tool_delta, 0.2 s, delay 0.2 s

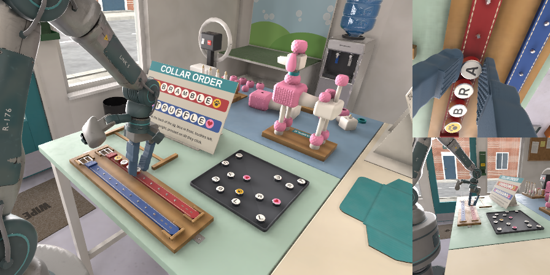R -196 511 675, -13 98 -15, -65 -20 -74, 22. Base. Camera 1370, 2 50 87, 100 -4 0

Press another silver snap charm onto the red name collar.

R500498514500500500490 B500500500
